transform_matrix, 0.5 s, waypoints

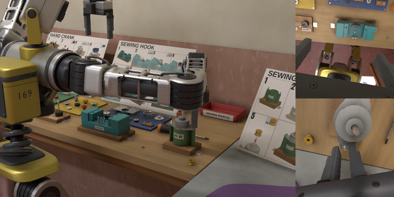R 387 -363 106, 0 0 -100, 82 58 0, 15. L 347 52 367, 0 0 -100, 0 -100 0, 110. Base. Camera -675 -1096 608, 71 63 -31, 66 -75 0
right matrix: -0.576 0.817 -0.001 0.387 0.817 0.576 -0.001 -0.363 -0.001 -0.002 -1.000 0.106; gripper: 0.015
left matrix: 1.000 0.002 0.001 0.347 0.002 -1.000 -0.001 0.052 0.001 0.001 -1.000 0.367; gripper: 0.110
base: 0.000 0.000 0.000

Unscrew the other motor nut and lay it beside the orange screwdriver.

right matrix: 0.549 0.836 0.006 0.387 0.836 -0.549 0.000 -0.363 0.004 0.005 -1.000 0.106
left matrix: 1.000 0.002 0.001 0.346 0.002 -1.000 -0.001 0.052 0.001 0.001 -1.000 0.367
